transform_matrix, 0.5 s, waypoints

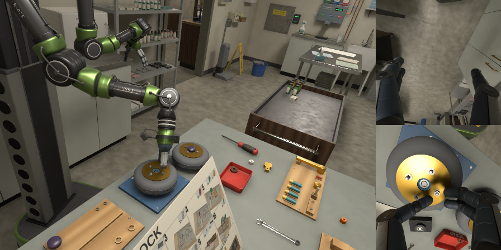R 604 -184 80, 0 1 -100, -28 96 1, 18, tips 0 -18 130, 12 17 131, -12 17 130. L 166 550 193, 4 13 -99, -98 17 -1, 126, tips 0 75 145, 12 -74 147, -12 -74 147. Base. Camera 781 -837 648, -14 85 -50, 97 23 12
right matrix: -0.961 -0.278 -0.003 0.604 -0.278 0.961 0.009 -0.184 0.000 0.009 -1.000 0.080; gripper: 0.018; thumb: 0.000 -0.018 0.130; index: 0.012 0.017 0.131; middle: -0.012 0.017 0.130
left matrix: -0.169 -0.985 0.036 0.166 -0.976 0.172 0.133 0.550 -0.137 -0.012 -0.991 0.193; gripper: 0.126; thumb: 0.000 0.075 0.145; index: 0.012 -0.074 0.147; middle: -0.012 -0.074 0.147
base: 0.000 0.000 0.000

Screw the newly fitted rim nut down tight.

right matrix: -0.669 -0.743 0.001 0.601 -0.743 0.669 0.001 -0.183 -0.002 0.000 -1.000 0.076; middle: -0.012 0.016 0.130
left matrix: -0.169 -0.985 0.036 0.166 -0.976 0.172 0.133 0.550 -0.137 -0.012 -0.991 0.194
base: 0.001 0.000 0.000
